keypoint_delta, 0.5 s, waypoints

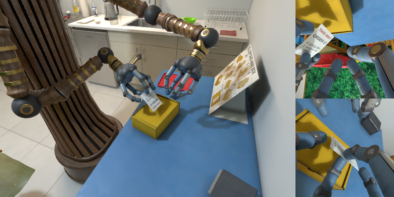R -26 458 624, 70 47 -53, -60 0 -80, 95, tips 0 -57 179, 10 0 176, 0 57 179, -6 0 174. L 94 430 574, -56 71 -43, 83 50 -25, 20, tips 0 20 179, 85 0 179, 0 -19 179, -19 0 179. Base. Camera 1408, -2 62 78, 100 3 0

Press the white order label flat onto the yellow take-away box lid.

R518540487495512506495514506t500500500i496500497m500500500r505500497 L481514445505503499498498501t500500500i499500500m500499500r500500500 B500500500
